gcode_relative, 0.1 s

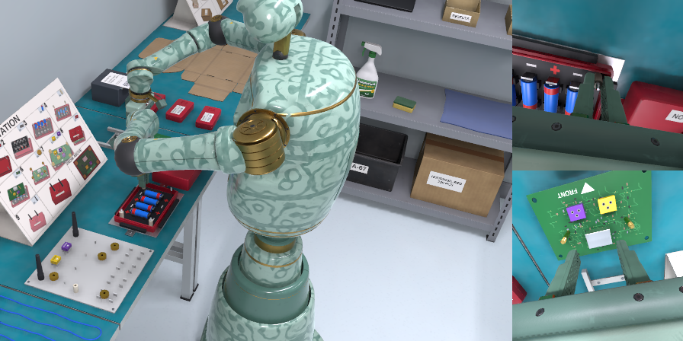R 500 -260 65, 1 0 -100, 13 99 0, 48. L 418 -46 33, 0 0 -100, -12 -99 0, 11. Base. Camera -62 1337 1226, 8 -79 -61, -98 -18 10

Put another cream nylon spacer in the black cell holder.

T2 G91 G1 X0.0 Y0.0 Z0.0 A0.0 B0.0 C0.0 S25.6
